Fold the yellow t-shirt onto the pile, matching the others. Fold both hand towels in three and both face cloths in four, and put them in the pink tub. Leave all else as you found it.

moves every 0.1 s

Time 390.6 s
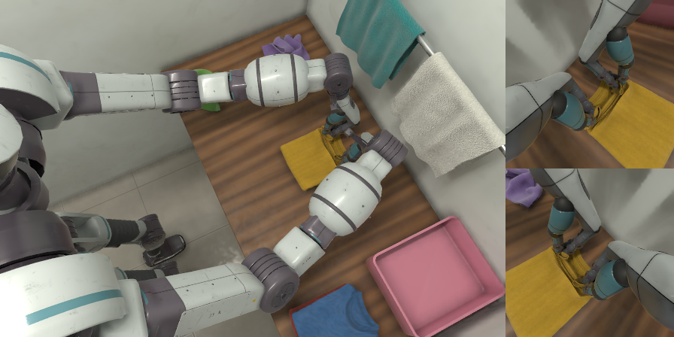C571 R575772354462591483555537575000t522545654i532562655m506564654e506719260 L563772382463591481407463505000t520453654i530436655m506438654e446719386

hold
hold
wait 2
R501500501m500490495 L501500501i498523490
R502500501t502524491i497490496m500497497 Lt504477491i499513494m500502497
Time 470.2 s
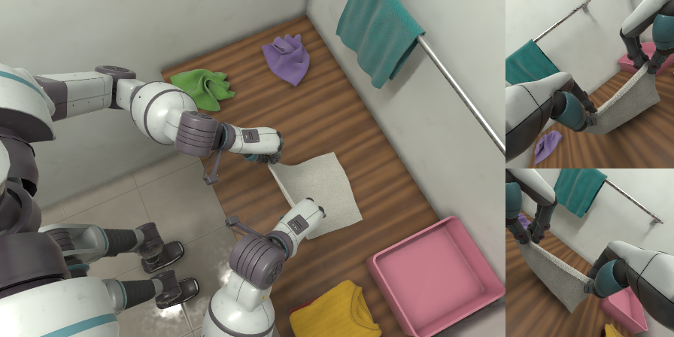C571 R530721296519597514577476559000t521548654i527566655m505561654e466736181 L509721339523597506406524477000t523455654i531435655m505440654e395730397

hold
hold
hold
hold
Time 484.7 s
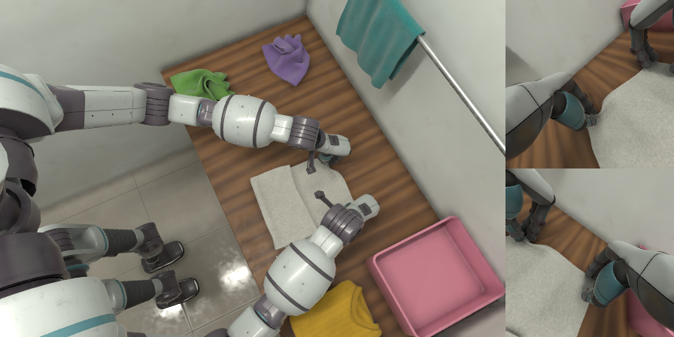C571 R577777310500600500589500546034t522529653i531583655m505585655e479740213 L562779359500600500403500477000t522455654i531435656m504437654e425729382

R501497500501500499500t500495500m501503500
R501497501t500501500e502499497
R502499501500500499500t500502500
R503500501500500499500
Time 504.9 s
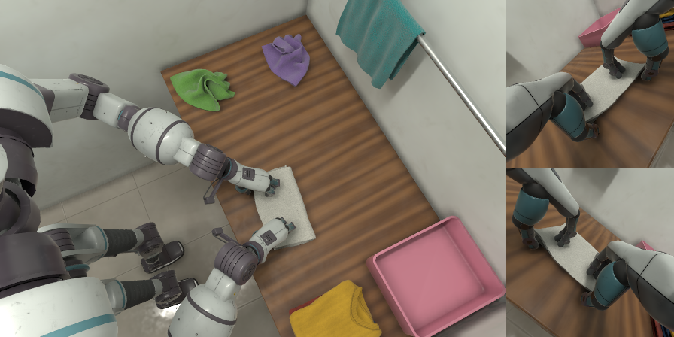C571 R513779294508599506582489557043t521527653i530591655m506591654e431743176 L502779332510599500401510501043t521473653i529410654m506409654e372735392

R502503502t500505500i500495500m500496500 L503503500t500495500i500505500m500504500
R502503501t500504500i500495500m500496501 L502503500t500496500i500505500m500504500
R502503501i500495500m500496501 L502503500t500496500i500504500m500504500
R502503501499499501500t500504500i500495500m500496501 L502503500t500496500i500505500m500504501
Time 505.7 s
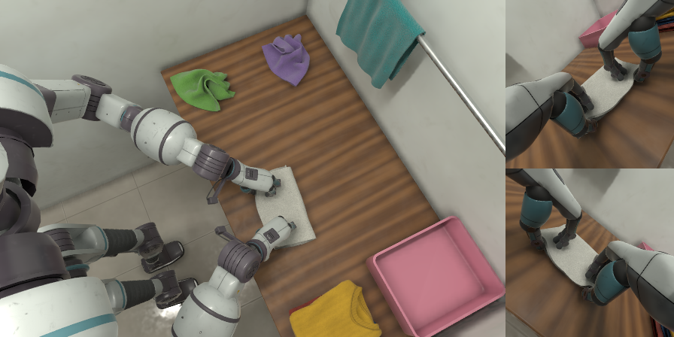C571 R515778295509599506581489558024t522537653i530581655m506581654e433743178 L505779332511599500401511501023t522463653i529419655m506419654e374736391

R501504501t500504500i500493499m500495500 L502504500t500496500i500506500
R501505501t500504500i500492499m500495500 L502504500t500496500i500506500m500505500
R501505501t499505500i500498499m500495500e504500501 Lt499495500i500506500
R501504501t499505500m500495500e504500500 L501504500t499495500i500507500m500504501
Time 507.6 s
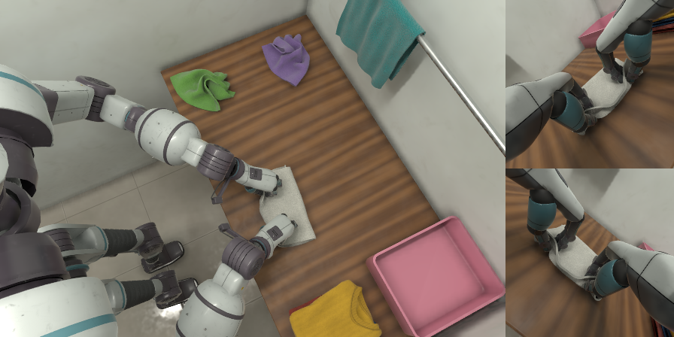C571 R517778297508599506581490558000t523553653i531574654m506573653e435744179 L507778332510599500401510501003t523453653i530430654m506429653e377736391

R500503500t500508495i499498498m500504500 L500503500t500490495i499501498m500496499
R500502500t499476501i499518501m500517501 L500502501t499519500i500479501m500480501
R500500500t499464501i499525501m500530501 L500501501t499534501i501467501m500473502
R500499500t500461501i500531501m500529501 L500499501500500501500t499538501i501467501m500475502
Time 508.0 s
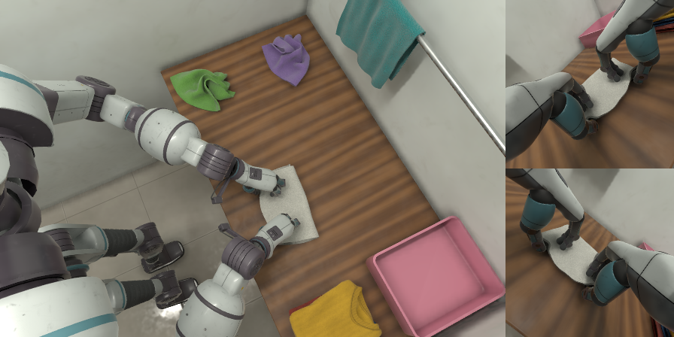C571 R517778297508600506581490558045t522528654i530593655m506594654e435744179 L507778332510600500400510501047t522475654i530406655m506408654e377736391

R500499500t500475499i500525499m499524500 L499498500t499523500i500475499m500476500
R499498500499500501500t500489499i500517498m499514499 L499498500500500501500t500508500i500485499m500482499
R499497500t499497500i500507500m499509500 L499498500i500494499m500487499
R499497500i500496501m500499501 L499497500500499501500t500499500i500504500m500496499
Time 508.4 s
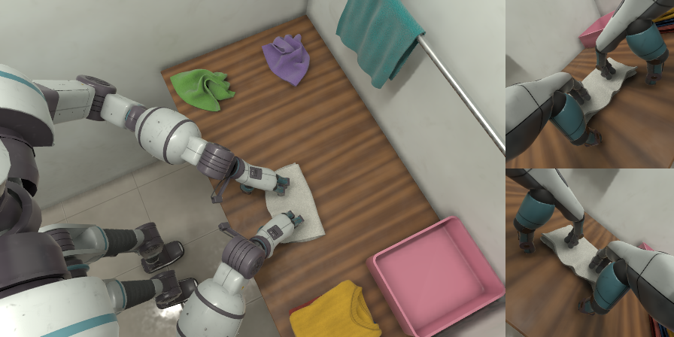C571 R517777297507600505581491558081t521511653i530613654m505613654e436744180 L507777332509600500400509501082t522489654i530388654m506387654e377736391

R499497499500499501500i500492501m500493501 L499496500i500508501m500506501
R499496499i500493501 L499496500500499501500m500508501
R499496500499499501500i500496500m500495500 L499497500m500507501
R499497500 L499497499500499502500
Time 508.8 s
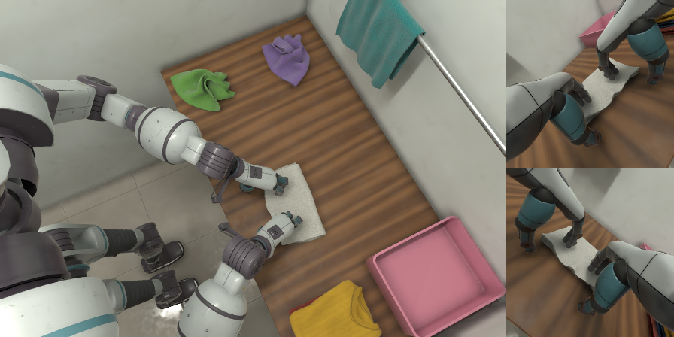C571 R516775297506600504580492559073t521512653i530605655m505605654e437744179 L506775332508600500400508499073t521488653i530395655m506395655e378736391

R501496500499499501500 L501496500
R502496501 L503496500500499501500
R503496501500499501500 L503496500500498501500
R502496501 L503496499
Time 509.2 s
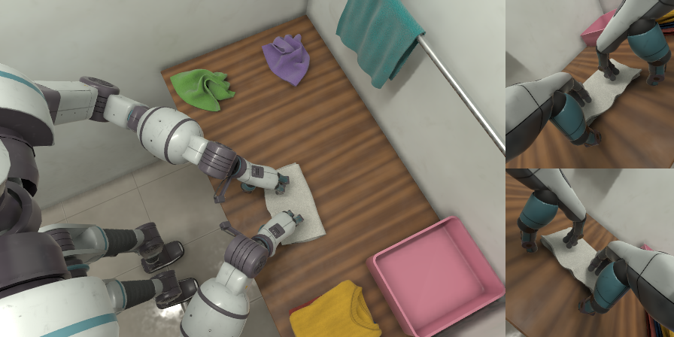C571 R517773297505600504580494560072t521512653i530604654m505604654e440744180 L507773332506600500400506497073t521489653i530396655m506395655e380737391

R502496501499499501500 L503495500500499501500
R503497501 L503496500501498501500
R506498502499499501500 L506499501500497501500
R509500502 L508501501500497501500
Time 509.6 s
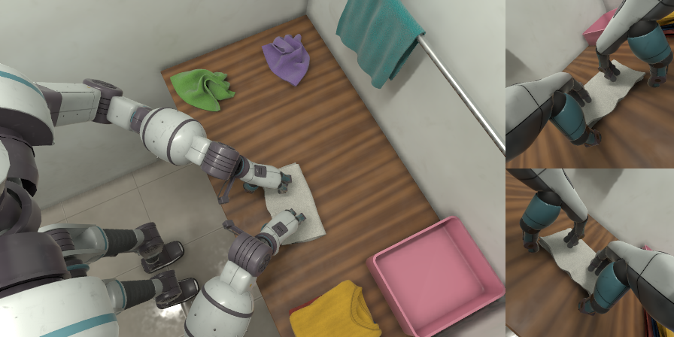C571 R518772297504600503579495561072t521512653i530604654m505604654e443743181 L509772332505600500400505495073t521489653i530396655m506395655e382737389

R511501502500499501500 L509501502500497501500
R510501502499499501500 L509501503500497501500
R510500502499499501500 L509501503500497501500e510499499
R510501503499499501500 L509501502500497501500e511499498
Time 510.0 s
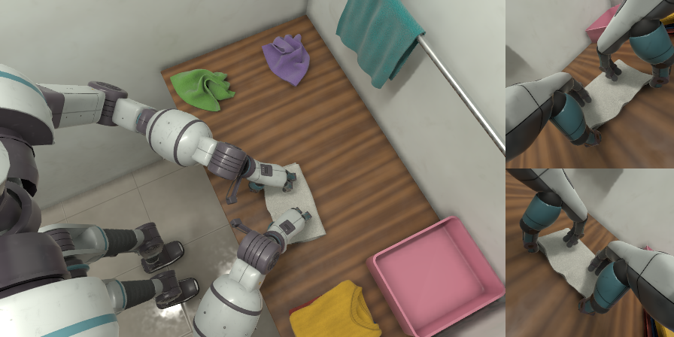C571 R523772298503600502578497562072t521512653i530604654m505604654e447743182 L512772333503600500401503490073t521489653i530396655m506395655e386738388

R510501503499499501500 L509501502500497501500e510501496
R509501502500499501500 L508501501500498501500e508502495
hold
hold
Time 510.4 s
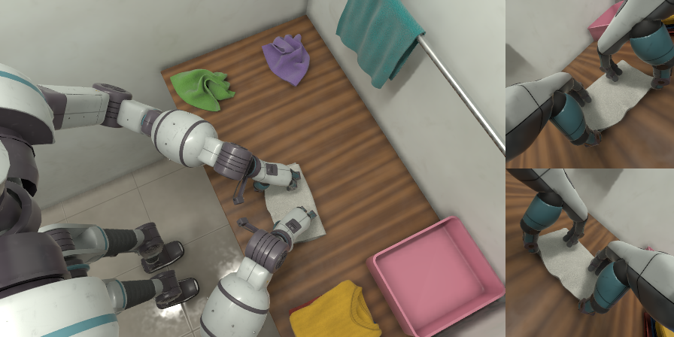C571 R526772299501600501578498563072t521512653i530604654m505604654e451743184 L516772333502600500401502487073t521489653i530396655m506395655e389738386

hold
hold
L500500501
L501501501
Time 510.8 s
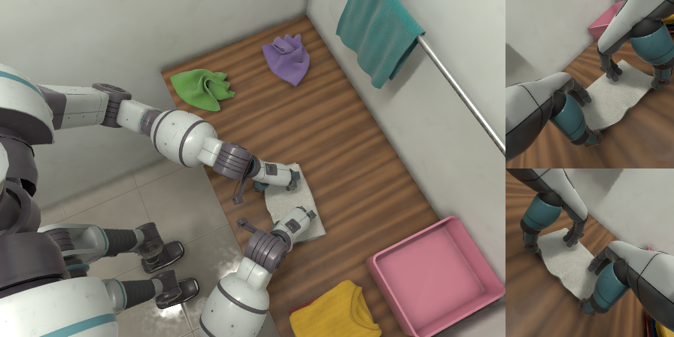C571 R526772299502600502578498563072t521512653i530604654m505604654e450743184 L515772334502600500401502487073t521489653i530396655m506395655e389738386

hold
hold
hold
R506501502500499500500 L505500502500499500500
R511501504 L510501503
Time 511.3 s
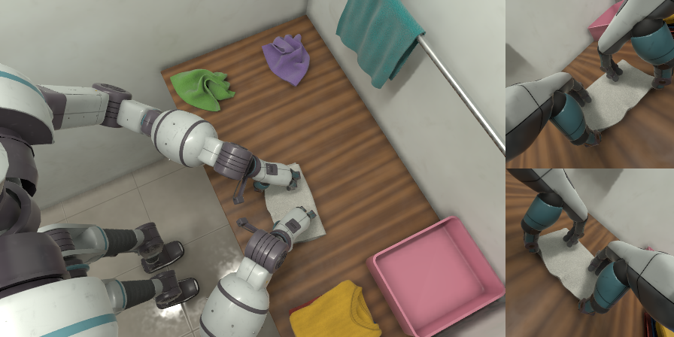C571 R526772299502600502578498563072t521512653i530604654m505604654e451743184 L516773334502600500401502487073t521489653i530396655m506395655e390738386

R514502504500499500500 L512502503500499501500
R513503504500499500500 L512503503500499500500
R511504503500499500500 L510504503500499500500
R509504503500499500500 L507505502500499500500
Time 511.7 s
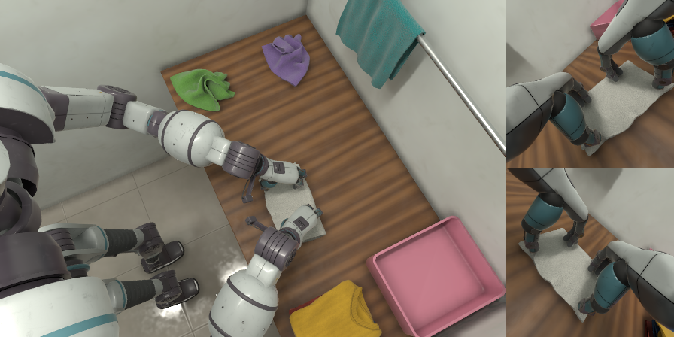C571 R532774301501600501576498564072t521512653i530604654m505604654e455742186 L521774335501600500401501485073t521489653i530396655m506395655e394738385

R507506502500499500500 L506506502
R506508501 L505509501
R504511501 L504510501
R503511501 L502511500
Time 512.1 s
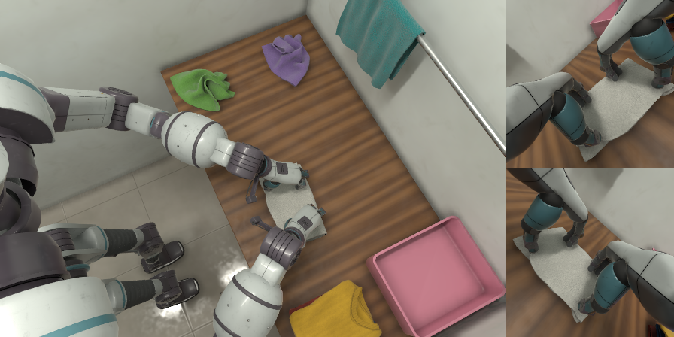C571 R535777302501600501576498565072t521511653i530604654m505604654e456742187 L523777336501600500401501485073t521489653i530396655m506396655e395739384

R501508500 L501507500
Rt501501500 L500505500t500499500
Rm501501500
R501504500
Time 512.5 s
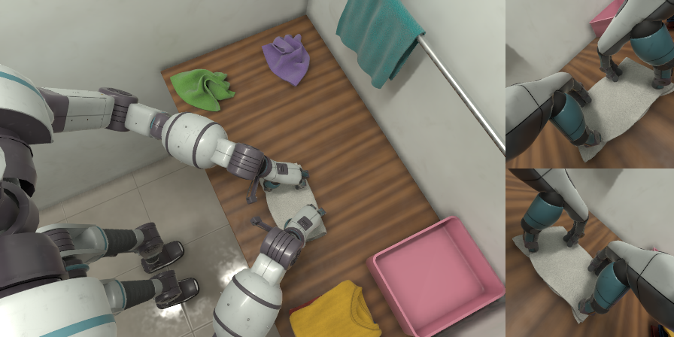C571 R535778302501600501576498565072t521511653i530604654m506604654e456742187 L523778336501600500401501485073t521489653i530396655m506396654e395739383

Rt501502500i500498500m500499500 Lt500498500i500501500m500502500
Rt500505500i500495500m500495500 Lt500494500i500505500m500505500
Ri500494500
Rt500505500 Li500505500m500505500
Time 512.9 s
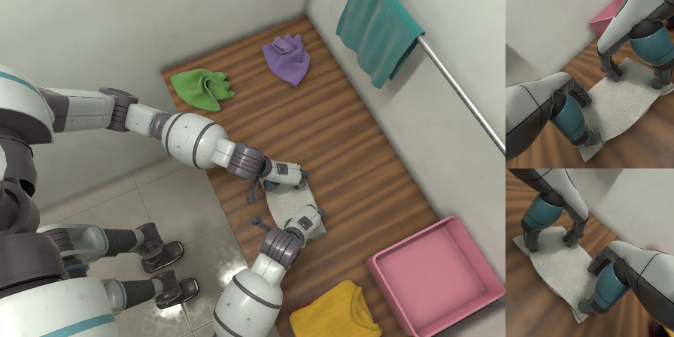C571 R535778302501600501576498565068t521512653i530600654m506601654e456743187 L523778336501600500401501485068t521487653i530399655m506399654e395739383

Rt500505500i500495500m500496500 Lt501495500i500505500m500505500
Rt501505500i500495500m500496500 Lt501495500i500505500m500505500
Rt501506500i500495500m500496500 Lt501495500i500505500m500505500
Ri500495500m500496500 Lt501495500i500505500m500505500
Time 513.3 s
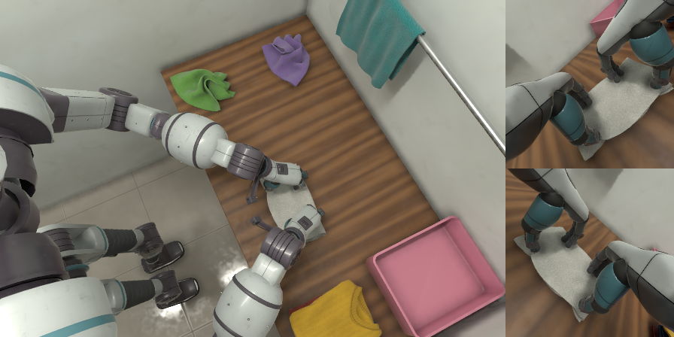C571 R535778302501600501576498565063t521514653i530597654m506598654e456743187 L523778336501600500401501485062t521486653i530402655m506403654e395739383

Ri500495500m500496500 Lt501495500i500505500m500505500
Rt500506500i500495500m500496500 Lt501494501i500505500m500505500
Ri500495500m500496500 Li500505500m500505500
Ri500495500m500496500 Lt501494500i500506500m500505500
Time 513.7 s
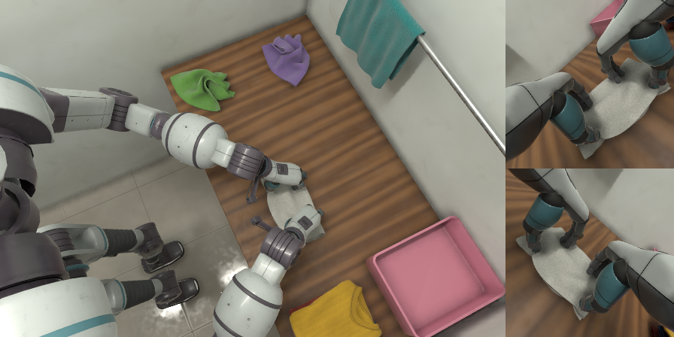C571 R535778302501600501576498565056t521517653i530593655m506594654e456743187 L523778336501600500401502485055t521483654i530408655m506409654e395739383

Rt501505500i499495500m500496500 Li500506500m500505500
Rt501506500i499495500m500496500 Lt501494500i500506500m500505500
Ri499494500m500496500 Lt500494500i500506500m500505500
Rt501506500i500494499m500496500 Li499507499m500505500
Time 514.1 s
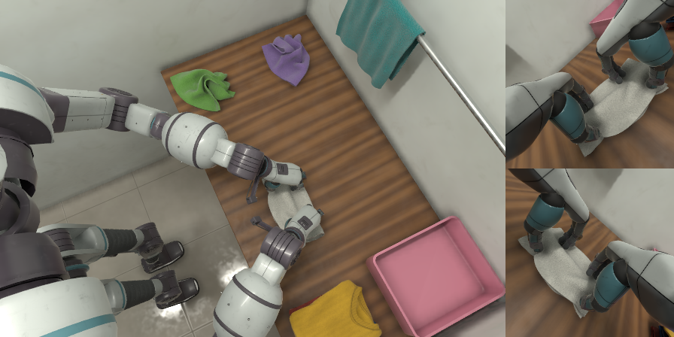C571 R535778302501600502576498565049t521520653i530589655m506590654e456743187 L524778336502600500401502485046t521480653i531413655m506414655e395739383

Ri500493499m500496500 Lt500494500i499507499m500505500
Rt500505500i500494500m500496500 Lt501494500i499507500m500505500
Rt500506500m500496500 Lt501494500m500505500
Ri500495500m500496500 Lt501493500i500506500m500506500
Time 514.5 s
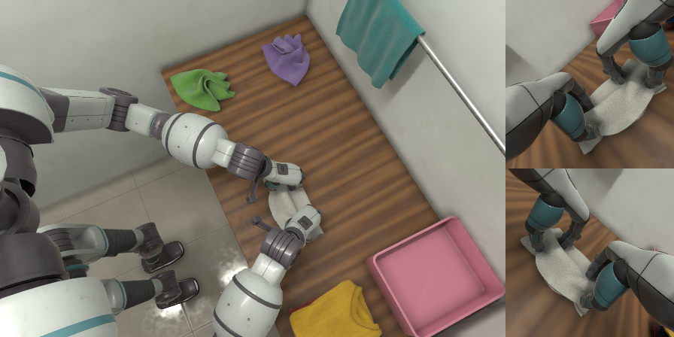C571 R535778302501600502576498565042t521523653i530584655m506587654e456743187 L524777336502600500401502485038t521476654i530418655m506419655e395739383

Rt500506500i500493499m500495500 Lt500493500i500508499m500506500
Rt500506500i500493499 Lt500493499i500508499m500506499
Rt500506500i500494500m500495500 Lt500493499i500507499m500506499
Rt500507500i500495500m499495500 Lt500493500i500507500m499506500
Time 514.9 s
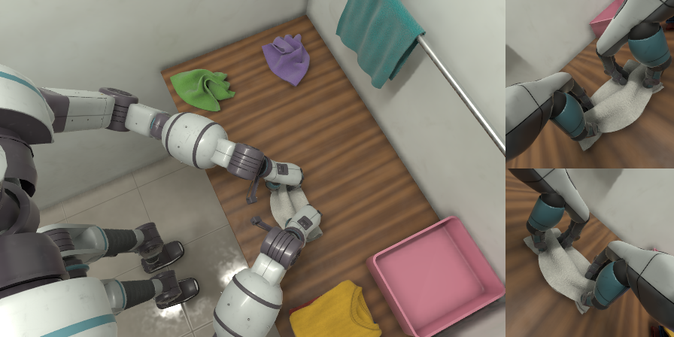C571 R535777302501600502576498565034t521527654i530578655m506583655e456743187 L524778336502600500401502485026t521471653i530425655m506425654e395739383

Rt501507500i500494500m499495500 Li500506500
Rt501507500i499493500m500495500 Lt501499500i500507499m500505500
Rt501507500i499493500m500494500 Li500509499m500507499
Rt500508500i499491499m500494500 Li500507499
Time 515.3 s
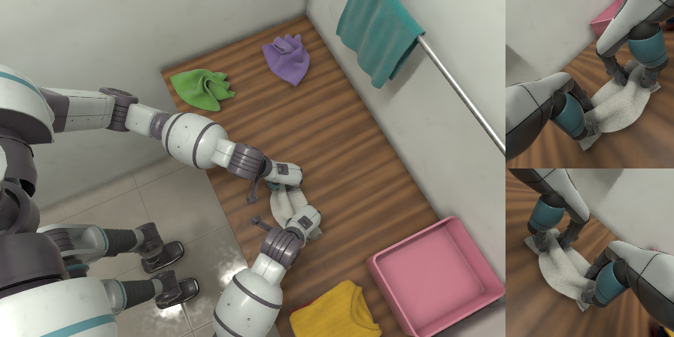C571 R535777302501600502576498565024t521531654i530574656m506578655e456743187 L524777336502600500401502485021t521471653i530430656m506430655e395739383

Rt500503499i500495498m500494499 Li499502499m500506499
Rm500493499 Lt501485497i499509496m500504498
Ri500498499m500493499 Lt502473493i499517493m500507496
Lt504464489i499523490m501510494
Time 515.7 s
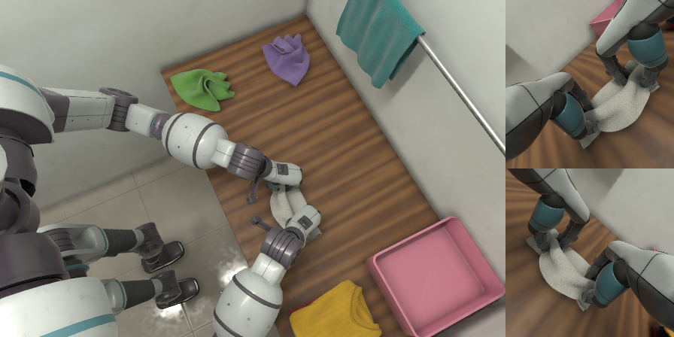C571 R535777302501600502576498565021t521532653i530572655m506573655e456743188 L524778336502600500401502485011t521465652i530434654m506432654e395739383

Rt501509499i499494499m500498499 Lm501509495
Rt502521495i499487495m500495497 Lm501509496
Rt503532490i499480491m500491495 Lt503470490m500510496
Rt504532489i499478491m501489495 Lt503469490i498521492
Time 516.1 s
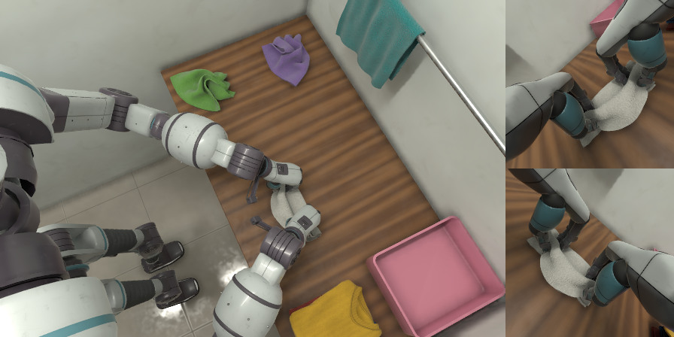C571 R535778302501600502576498565011t520538652i530569654m506571654e456743187 L524778336502600500401502485009t522463652i531435654m506433654e395739383

Li498521491m500511495
Lt503468489i499522491m501512495
Rt504530489i499479491m500490496 Lt505467489i503522491
Rm500489496 Lm501512495
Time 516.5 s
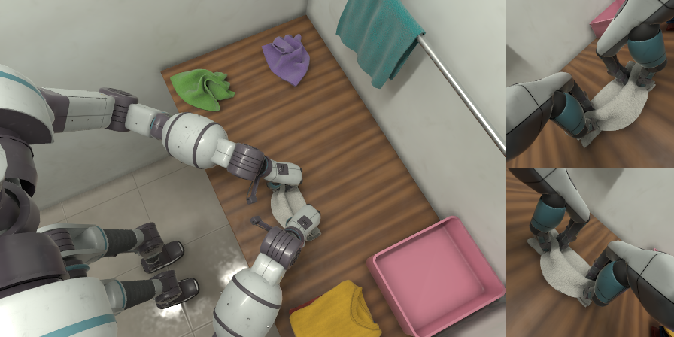C571 R535777302501600502576498565010t520539652i527568654m506570654e456743188 L524777336502600500401502485008t523464653i532437655m507434654e395739383

Ri501478491 Lt503466488i498522490
Rt505531489 Lt502465488i496522490m500512495
Rt505531489
Rt502532488m500489495 Li499523490m500512495
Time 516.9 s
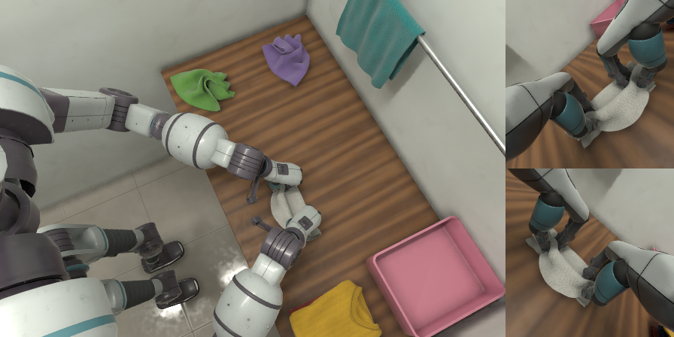C571 R535777302502600502576498565009t524538653i538565654m506569654e456743187 L524777336502600500401502485008t522464654i530438655m506435655e395739383

Rt501533488i491482492 Lt503464487m500513494
Rt501533488 Lt503463487
hold
Rt504533488i499478490m501489495 Li499522490
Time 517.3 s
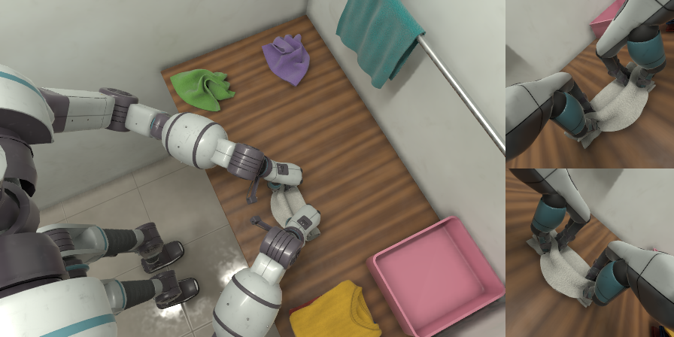C571 R535777302501600502576498565009t520538653i528567655m505569654e456743188 L524777335502600500401502485007t522465654i529438655m504437654e395739383

Lt504462487
Lm502512494
Ri504478491
Lm503513494
Lt503461486m503513494
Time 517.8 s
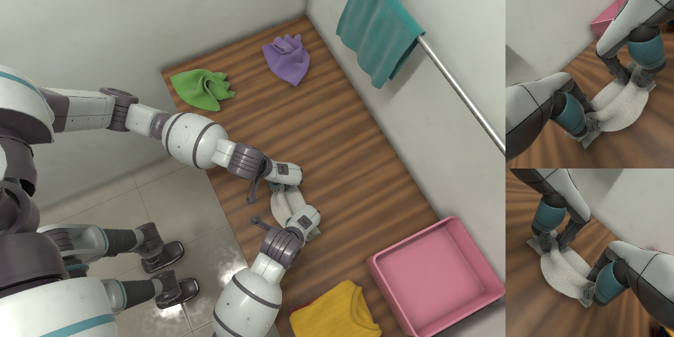C571 R535777303501600502576498565009t519538653i525566654m505568654e456743188 L524777336502600500401502485007t522465654i530438655m506437655e395739383

Rt506534488
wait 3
Ri503478491
hold
Ri501477490m501488495
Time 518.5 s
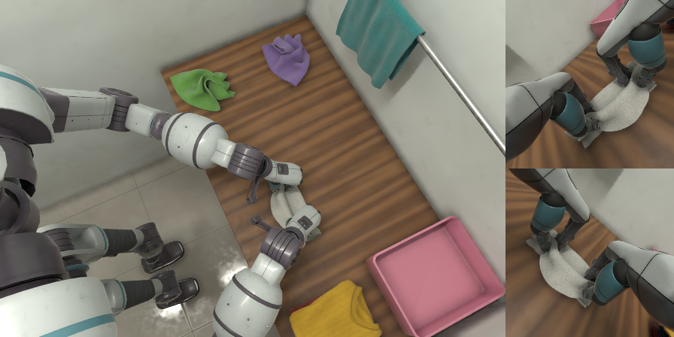C571 R535777302502600502576498565009t522538653i534565655m505568654e456743187 L524777336502600500401502485007t522465654i530438655m507437655e395739383

Rt503535487
hold
hold
Ri501477490
hold
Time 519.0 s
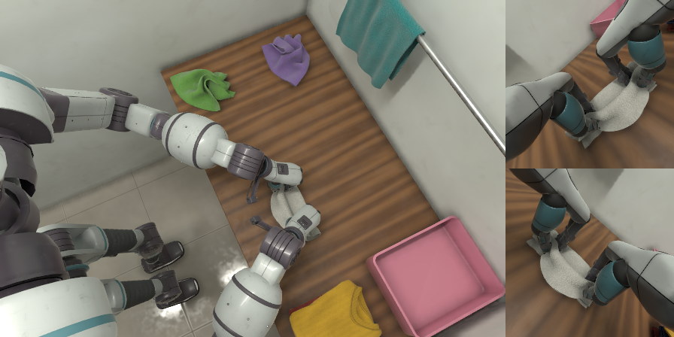C571 R535777303501600502576498565009t520538653i528566655m504567654e456743188 L524777336502600500401502485007t522465654i530438655m507437655e395739383

Rm502489495
Rt505536487
L499506502
R502501497 L499503502
R502497497499501500500m501488495 L500499502
R503493498i501476490 L501495503501501500500
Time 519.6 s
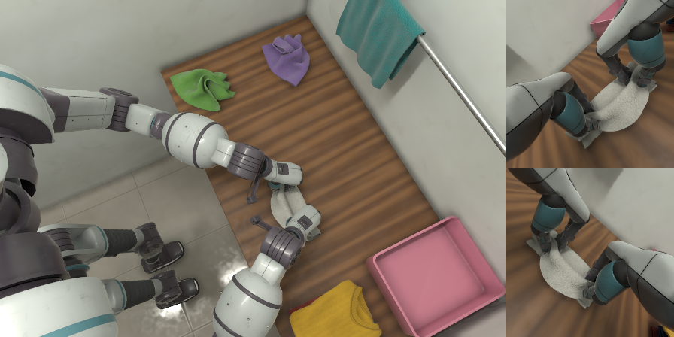C571 R535777302501600502576498565009t520538654i528566655m505567654e456743188 L524777336502600500401502485007t522465654i530438655m507437655e395739383

R503490498 L502491503
R503488498500501499500 L502488503500501499500
R502488498t505537486i501476489 L502488503
R501488498499501500500 L501488503500501500500
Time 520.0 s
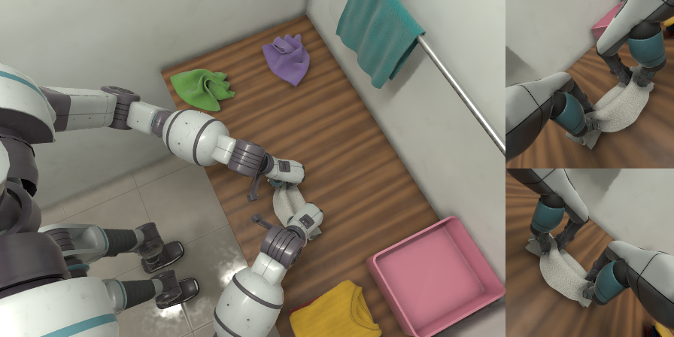C571 R536772302502600503577497564008t520537654i528565655m505567654e457743188 L525773336503600500401503486006t522464654i530438655m507437655e396738384

R502488498499502500500 L502488503501501500500e506495508
R502489499m502488494 L502488503501502500500e505495508
R501489499500501500500 L501489503e504496506
R502489498 L501489503500501500500
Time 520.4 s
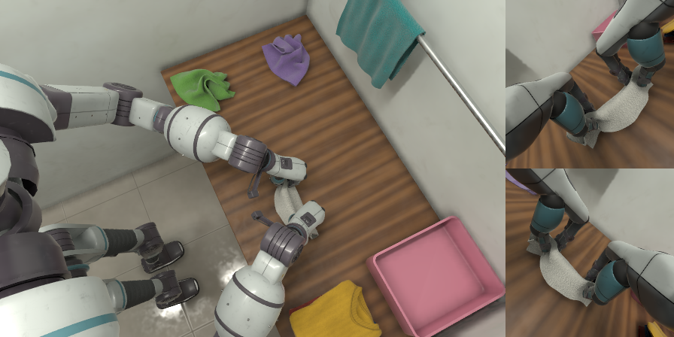C571 R536766303502600503578496562008t520537654i528565655m506567655e459743189 L526767336503600500401503488006t523464654i530438655m507437655e399737387

R501491497499501500500 L501491502
R501495498 L501495502
hold
hold
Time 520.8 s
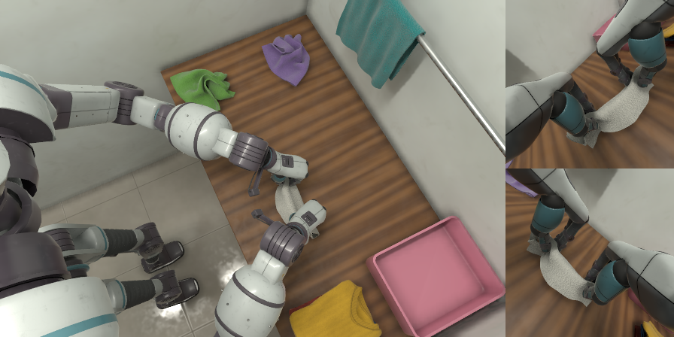C571 R536764303502600503579496562008t520537654i528565655m506567655e459743190 L527764337503600500401503489006t523464654i530438655m507437655e400736387

R501500498 L499500502
hold
hold
R501499498 L500499502501501500500
R503492498500503499500 L505492504501504499500
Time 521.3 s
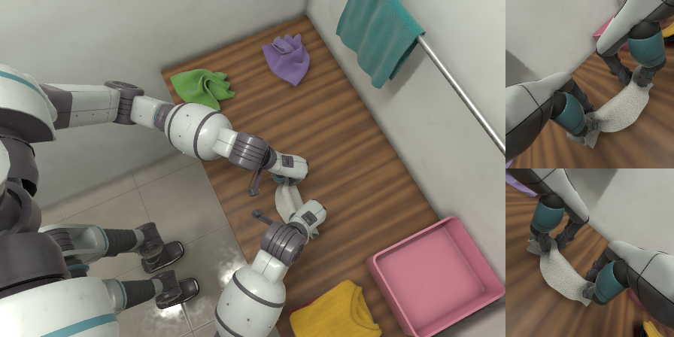C571 R536763303502600503579496561008t520537654i528565655m506567655e459743190 L527764337503600501401503490006t523464654i530438655m507437655e400736387

R504484499501507499500 L511484506501507499500
R505480500501509499500 L514480507501508499500
R505480501500509499500e504502511 L515481507501508499500
R505480501500509499500e505502512 L516481508501509498500
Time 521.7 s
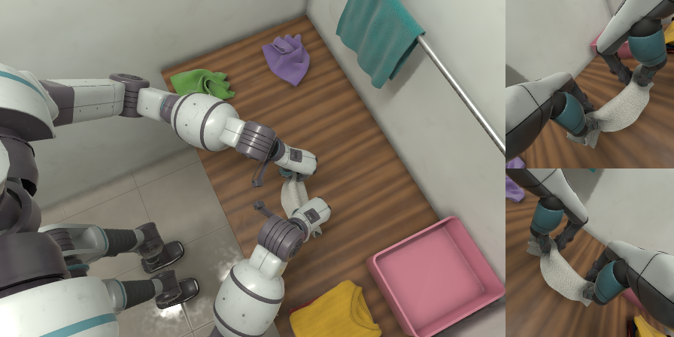C571 R538756303504600504585494553008t520537654i528565655m506567655e460744194 L532757338505600501400505500006t523464654i530438655m507437655e405732391

R506480502501509498500 L516480508501510498500
R505482502501510499500 L517482507501510498500
R505482502500510499500 L518482507501510498500
R506484503500510499500 L519484507501510498500
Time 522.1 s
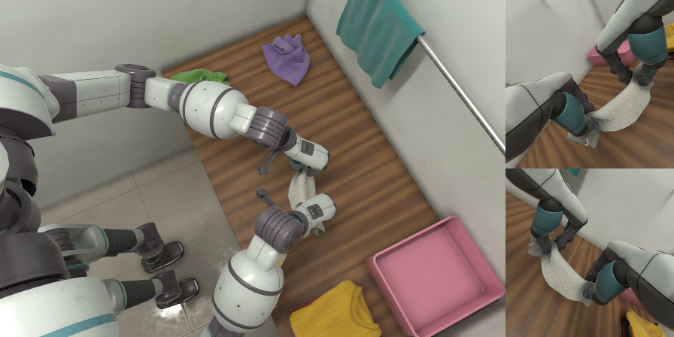C571 R540748305506600506591492540008t519537654i528565655m506567655e460746201 L539749340508600501401508514006t524464654i530438655m507438655e412726396

R507486504500511499500 L520486508502511498500
R507487504500511499500 L521487507501511498500
R507487504500511498500 L521487507501511498500
R506488505500511499500 L521487506501511498500t501462486
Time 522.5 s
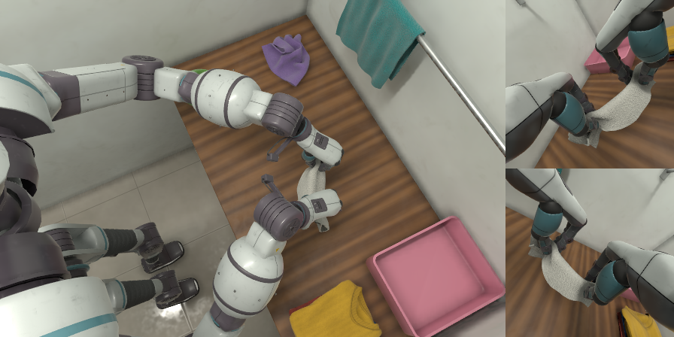C571 R543743307509599506596490526008t518537654i528565655m506567655e462747210 L548743342511599502405510529006t525464654i530438655m507438655e419720399

R506488505500511499500 L521487506501512498500
R507488505500511499500 L521488506501511498500
R507489505500511499500 L520490507501511498500
R507490506500511499500 L520491506501511498500
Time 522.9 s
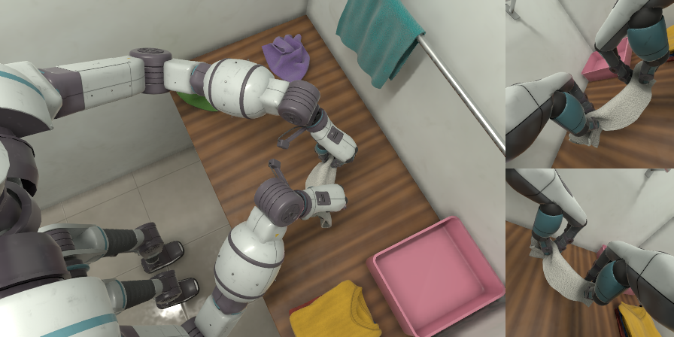C571 R546738309511599506599488510008t518538654i528565655m506567655e463748220 L556738343513599501411511544006t526464654i530437655m507438655e426714401

R506491506500510499500 L520491506501510498500
R506494506500510499500e510497515 L520493505501509498500
R506494506500510499500e515495510 L519494505501509498500
R507495505500509499500e516494509 L518495505501509499500
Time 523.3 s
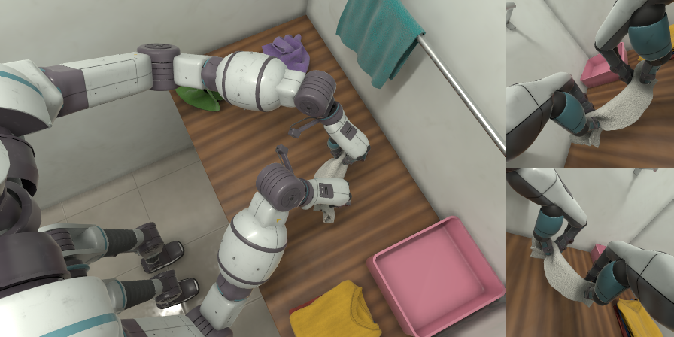C571 R549735313514599505599487494008t517538653i528565655m506568655e467747227 L565735345516599500419513557005t526464654i530437655m507439655e434710400

R507496505500508499500e514494509 L518496505501509499500
R506497506500508500500e510495512 L517498505501509498500
R505498505500508500500 L516499504500508498500
R502499503 L510499504500505499500
